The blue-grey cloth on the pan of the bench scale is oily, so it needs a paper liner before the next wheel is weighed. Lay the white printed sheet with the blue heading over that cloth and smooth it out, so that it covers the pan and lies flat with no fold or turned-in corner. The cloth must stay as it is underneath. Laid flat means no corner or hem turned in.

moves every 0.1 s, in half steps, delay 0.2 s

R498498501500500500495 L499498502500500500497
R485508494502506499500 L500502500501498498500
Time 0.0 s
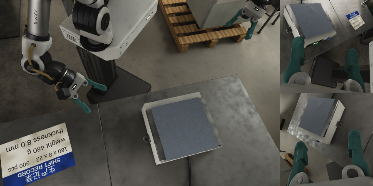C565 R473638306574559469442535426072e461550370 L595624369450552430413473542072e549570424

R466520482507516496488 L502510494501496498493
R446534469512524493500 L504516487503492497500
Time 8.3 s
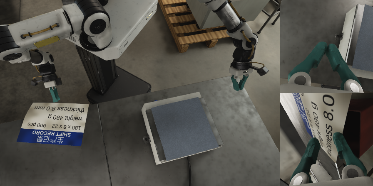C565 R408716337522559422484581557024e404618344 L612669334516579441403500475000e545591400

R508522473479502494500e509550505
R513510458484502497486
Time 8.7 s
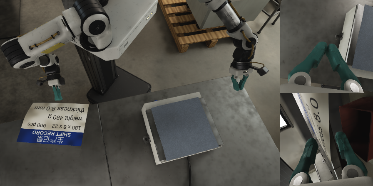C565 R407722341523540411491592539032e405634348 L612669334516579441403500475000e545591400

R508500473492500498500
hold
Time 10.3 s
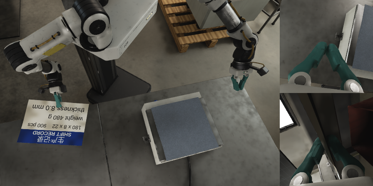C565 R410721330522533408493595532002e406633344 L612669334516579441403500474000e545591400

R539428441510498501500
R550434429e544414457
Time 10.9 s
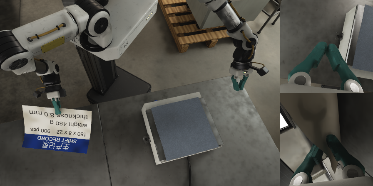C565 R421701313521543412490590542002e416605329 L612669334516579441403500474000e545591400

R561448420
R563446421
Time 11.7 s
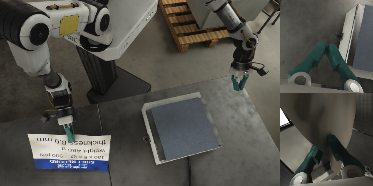C565 R446679279521546414489589545002e442577327 L613669334516579441403500474000e545591400

R571422458502496501500
R571418465502494501500
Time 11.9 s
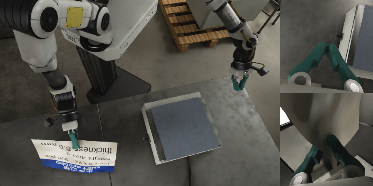C565 R452674275521546414489589545002e448571330 L613669334516579441403500474000e545591400

R573416472502494501500
R576416477502494501500
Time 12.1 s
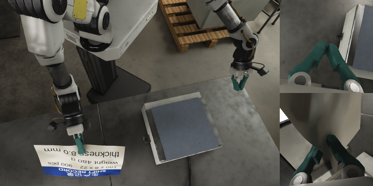C565 R459667269522547415488588546002e454565335 L613669334516579441403500474000e545591400

R582422485502496501500
R588432491502496501500
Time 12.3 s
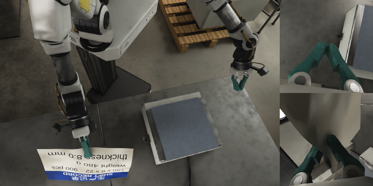C565 R469656265524548416487588546002e458560341 L613669334516579441403500474000e545591400

R598452500502496501500
R605468510
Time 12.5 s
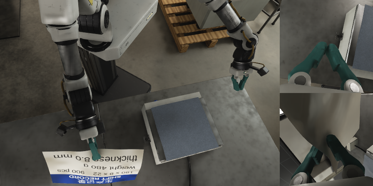C565 R477648263525549417486587547002e462556348 L613669334516579441403500474000e545591400

R611484518
R612492525500498500500
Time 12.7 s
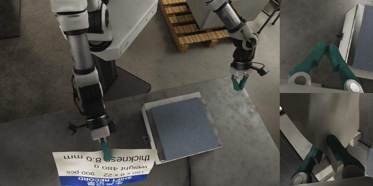C565 R487643262526550417485587548002e465554352 L613669334516579441403500474000e545591400

R613496527500490500500
R613496527500478500500
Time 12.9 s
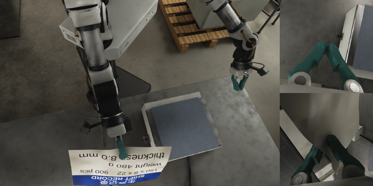C565 R498641264527550418485587548002e469554354 L613669334516579441403500474000e544591400

R615496526500472500500e518508482
R615496526501470498500
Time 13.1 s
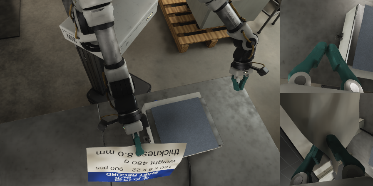C565 R510641266529550418483587547002e472554354 L613669334516579441403500474000e544591400

R611496527501476498500
R613496527498482499500
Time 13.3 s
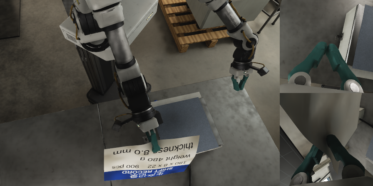C565 R522641269536550422478586545002e474555352 L613669334516579441403500474000e544591400

R610496529
R607502532
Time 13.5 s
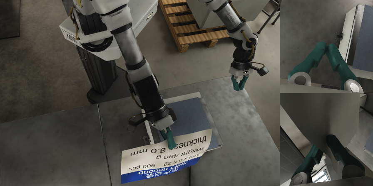C565 R531641271542550425476586544002e477556350 L612669334516579441403500474000e544591400

R590520548
R567540562
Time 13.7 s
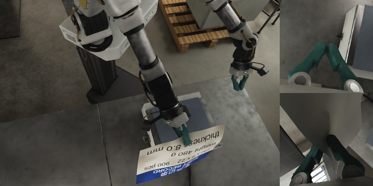C565 R545641274546550427473587542002e482558349 L613669334516579441403500474000e544591400

R535558573
R510568578e534524485
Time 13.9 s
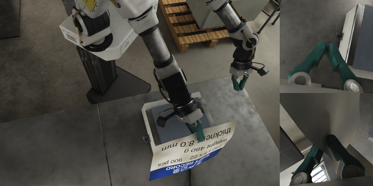C565 R556643278546550427473587542002e488560349 L613669334516579441403500474000e544591400

R496574576
R491574572
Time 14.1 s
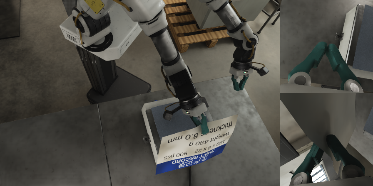C565 R560648285546550426473587542002e492562349 L613669334516579441403500474000e544591400

R490574568497500497500
R488570563493500496500
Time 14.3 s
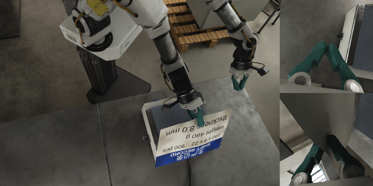C565 R560656293546550426474587542002e495565347 L613669334516579441403500474000e544591400

R487570559492500493500
R485570556492500493500
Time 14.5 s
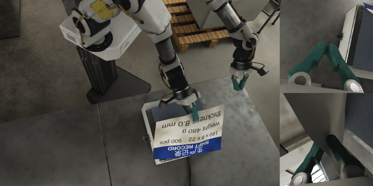C565 R559664300546549426474587541002e500568346 L613669334516579441403500474000e544591400

R487566550489500495500e552570486
R487558544489500495500e547570489
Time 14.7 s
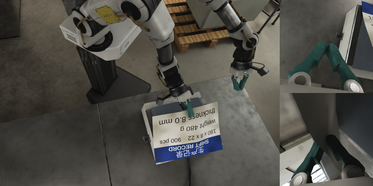C565 R558669304547546425475589539002e505574344 L613669334516579441403500474000e544591400

R489552536489500495500
R490546533490500493500
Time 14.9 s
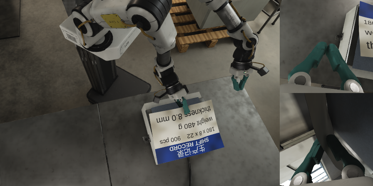C565 R557678311548542423478591536002e511581343 L613669334516579441403500474000e544591400

R493544529490500493500
R495538525491500495500
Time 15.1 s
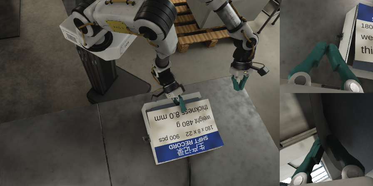C565 R556684314549538422480593532002e515588342 L613669334516579441403500474000e544591400

R495524515495500496500
hold
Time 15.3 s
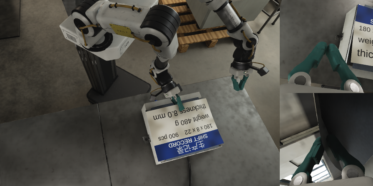C565 R555689317550534420482594529002e519595343 L613669334516579441403500474000e544591400

R497498503
hold
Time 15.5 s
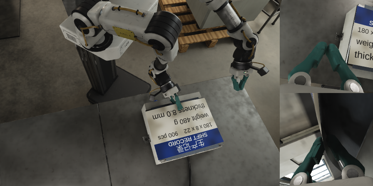C565 R555692319550531419484595527002e521599344 L613669334516579441403500474000e544591400

hold
hold
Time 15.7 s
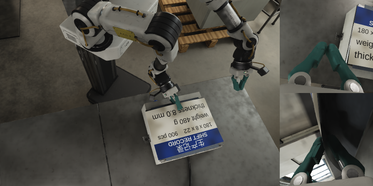C565 R554692319550531419484595527002e521599344 L613669334516579441403500474000e544591400

hold
R499498502498500499513
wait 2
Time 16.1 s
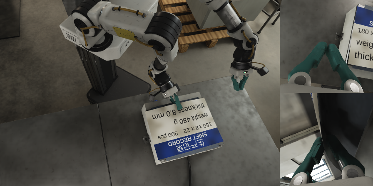C565 R554692319550531419484595527002e521599344 L613669334516579441403500475000e544591400

hold
R497498503500498500500
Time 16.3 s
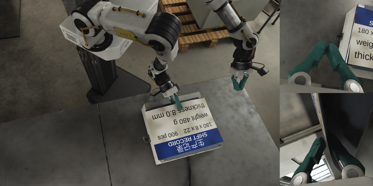C565 R554692319550530419484595526011e521599344 L613669334516579441403500475000e544591400

R492498514500496500500
R483496528500492500500
